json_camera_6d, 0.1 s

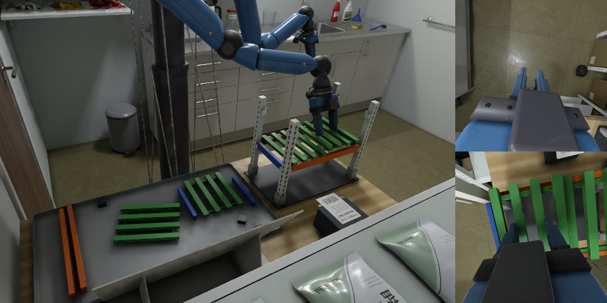R 351 -73 1118, 16 97 18, -88 22 -42, 58. L 444 -518 1681, 29 67 68, 44 54 -72, 22. Base. Camera 730, 5 -83 -56
{"right": {"position": [0.351, -0.073, 1.118], "rotation": [0.444, 0.097, -0.891, -0.882, 0.221, -0.416], "gripper": 0.058}, "left": {"position": [0.444, -0.518, 1.681], "rotation": [0.850, -0.508, 0.138, 0.439, 0.540, -0.718], "gripper": 0.022}, "base": [0.000, 0.000, 0.000]}

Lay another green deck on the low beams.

{"right": {"position": [0.353, -0.066, 1.124], "rotation": [0.444, 0.097, -0.891, -0.882, 0.223, -0.415], "gripper": 0.048}, "left": {"position": [0.444, -0.517, 1.681], "rotation": [0.850, -0.508, 0.138, 0.439, 0.540, -0.718], "gripper": 0.022}, "base": [0.000, 0.000, 0.000]}
